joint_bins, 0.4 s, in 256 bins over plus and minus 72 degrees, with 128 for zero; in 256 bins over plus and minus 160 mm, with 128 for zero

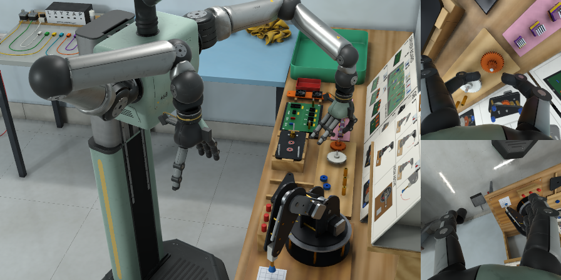R joints 159 51 -131 125 -84 40 61, 399 -295 396, 1 -1 -100, 0 100 -1, 126, tips 0 -75 145, 23 74 147, 0 74 147, -23 74 147. L joints 95 67 -117 87 -67 6 -9, 489 482 58, -1 -5 -100, 49 87 -5, 34, tips 0 27 129, 23 -101 131, 0 -25 131, -23 -102 129. Torso joints 737. Camera 1134 -1301 1353, -46 68 -57, 84 54 -4

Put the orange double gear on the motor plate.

128 128 128 128 128 128 128 255 128 128 128 128 128 128 128 128 128 128 128 128 127 127 128 127 129 128 128 69 128 128 128 128 129 129 128 128 128 128 128 128 128
